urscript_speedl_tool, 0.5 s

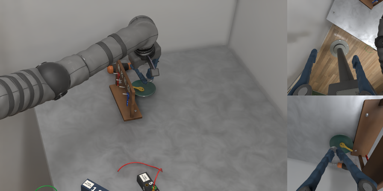R 73 1018 1275, 11 95 31, -85 25 -46, 6. L -412 689 1125, 0 100 0, 62 0 -78, 124. Camera 1069, 4 65 76, 100 -6 0

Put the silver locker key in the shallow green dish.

speedl(in_tool([0.001, 0.001, 0.009, 0.00, 0.00, 0.00]), a=5) # right
rq_move(254) # right
speedl(in_tool([0.000, 0.000, 0.000, 0.00, 0.00, 0.00]), a=5) # left
rq_move(0) # left
